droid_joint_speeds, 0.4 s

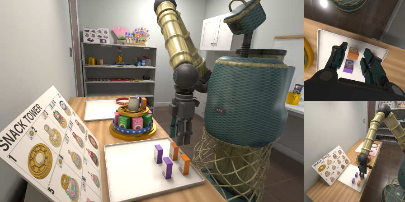R joints 142 8 45 117 -43 -48 85, 576 65 97, 0 0 -100, 30 95 0, 49. Torso joints 464. Camera 1007 442 400, -58 -76 -29, -80 60 5

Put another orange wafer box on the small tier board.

[-0.08, -0.06, -0.06, 0.03, -0.09, 0.13, 0.07, 0.56, 0.002]
